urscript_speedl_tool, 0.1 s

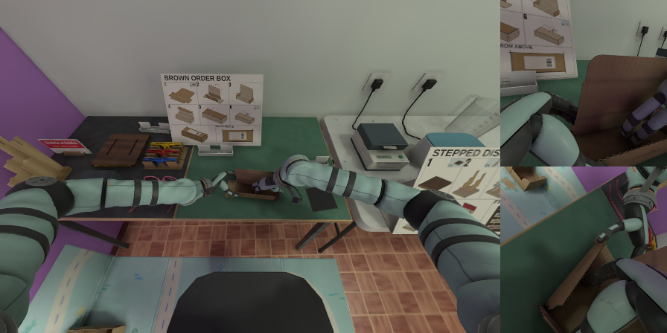R 69 591 315, 15 97 19, -98 13 12, 81, tips 12 -12 103, 17 86 105, 4 90 105. L -48 583 332, 78 61 -10, -13 0 -99, 58, tips 12 -4 105, 17 -72 106, 4 -77 105. Base. Head 0 45. Camera 1340, 0 81 59, 100 0 0

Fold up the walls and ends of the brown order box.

speedl(in_tool([0.000, 0.000, 0.000, 0.00, 0.00, 0.00]), a=5) # right
rq_move(25) # right
set_thumb([-0.003, 0.010, 0.007]) # right
set_index([0.000, 0.000, 0.000]) # right
set_middle([0.000, 0.000, 0.000]) # right
speedl(in_tool([0.000, 0.000, 0.000, 0.00, 0.00, 0.00]), a=5) # left
rq_move(83) # left
set_thumb([0.000, 0.000, 0.000]) # left
set_index([0.000, 0.000, 0.000]) # left
set_middle([0.000, 0.000, 0.000]) # left
set_base([0.000, 0.000, 0.00])
set_head([0.00, 0.00])
